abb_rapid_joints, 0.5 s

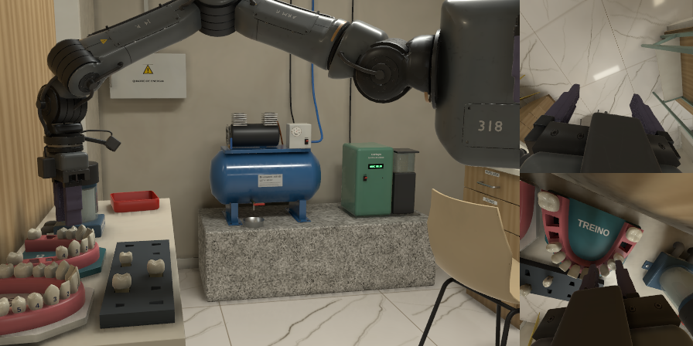R joints -8 115 -37 73 -52 36 103, 268 -778 82, 0 -1 -100, -42 -91 1, 33. L joints 158 13 -114 118 -48 55 -158, 321 12 319, 0 0 -100, 0 -100 0, 94. Torso joints 547. Base. Camera 1015 -56 333, -90 -40 -17, -41 91 0
T_ROB_R: MoveAbsJ [-8.0,115.2,-36.6,72.5,-52.3,36.3,103.4], vmax, fine, tool0;
T_ROB_R: g_MoveTo 33.3;
T_ROB_L: MoveAbsJ [157.8,13.1,-114.1,117.6,-48.1,54.8,-158.4], vmax, fine, tool0;
T_ROB_L: g_MoveTo 94.0;
Set_torso [547.4];
Set_base [0.0,0.0,0.0];

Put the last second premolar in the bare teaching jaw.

T_ROB_R: MoveAbsJ [-11.9,124.8,-43.4,85.2,-34.1,38.1,58.3], vmax, fine, tool0;
T_ROB_L: MoveAbsJ [157.9,13.1,-114.0,117.6,-48.2,54.9,-158.4], vmax, fine, tool0;
